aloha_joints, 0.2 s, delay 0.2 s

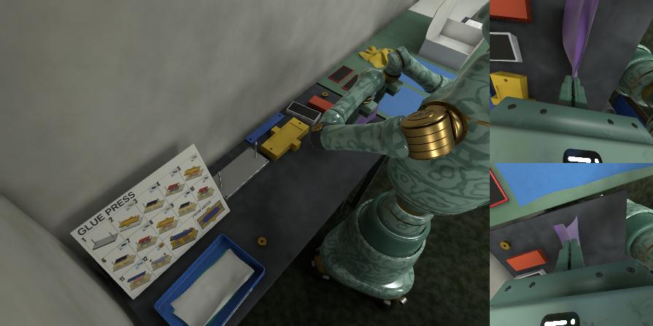R joints 27 25 -34 119 142 163 56, 384 -175 119, 5 0 -100, -99 -13 -5, 2. L joints 54 13 -72 107 100 -134 49, 362 8 119, 4 0 -100, -99 -14 -4, 3. Torso joints 382. Base. Camera -85 873 992, 49 -35 -80, -59 -81 0
[0.943, 0.223, -1.259, 1.864, 1.743, -2.343, 0.858, 0.03, 0.478, 0.432, -0.589, 2.082, 2.486, 2.838, 0.979, 0.02, 0.382, 0.000, 0.000, 0.000]

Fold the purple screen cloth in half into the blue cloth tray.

[1.066, 0.282, -1.238, 1.942, 1.912, -2.421, 0.912, 0.03, 0.700, 0.487, -0.743, 2.124, 2.628, 2.882, 1.188, 0.02, 0.382, 0.000, 0.000, 0.000]
